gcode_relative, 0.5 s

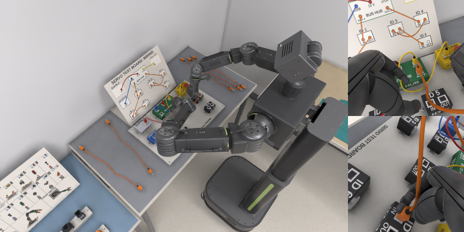R 507 -59 842, -21 -27 -94, -3 96 -27, 0, tips -5 44 98, 16 32 99, 6 39 53, -8 36 47, -18 35 43. L 501 87 934, -1 -45 -89, -99 -9 5, 18, tips 12 -18 104, 13 -61 105, 5 -36 63, -8 -34 55, -18 -33 50. Base. Camera -21 725 2067, 37 -40 -84, -75 -66 -2

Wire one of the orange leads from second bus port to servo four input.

T1 G91 G1 X0.2 Y-1.1 Z-0.9
T2 G91 G1 X0.3 Y-0.1 Z-0.2 A0.0 B0.0 C0.0 S18.4
